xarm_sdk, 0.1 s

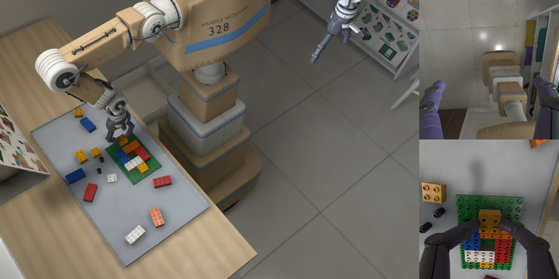R 26 -432 63, 0 0 -100, -3 100 0, 25, tips 0 -20 145, 0 21 146. L 383 142 485, 0 0 -100, 0 -100 0, 126, tips 0 75 146, 0 -74 147. Base. Camera 878 -799 1458, -39 38 -84, 62 78 6
right.set_servo_cartesian([25.6, -431.6, 63.0, -179.8, -0.1, -178.4])
right.set_gripper_position(165)
right.move_thumb(0.0, -20.3, 145.0)
right.move_index(0.0, 20.8, 145.6)
left.set_servo_cartesian([383.0, 142.4, 485.0, -179.9, 0.1, 0.0])
left.set_gripper_position(850)
left.move_thumb(0.0, 74.6, 146.0)
left.move_index(0.0, -74.0, 146.5)
base.move(0.0, 0.0, 0.0)

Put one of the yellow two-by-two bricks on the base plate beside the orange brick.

right.set_servo_cartesian([25.1, -431.1, 62.9, -180.0, 0.0, -178.5])
right.set_gripper_position(67)
right.move_thumb(0.0, 8.5, 130.7)
right.move_index(0.0, -21.4, 121.6)
left.set_servo_cartesian([383.0, 142.5, 485.0, -180.0, 0.1, 0.0])
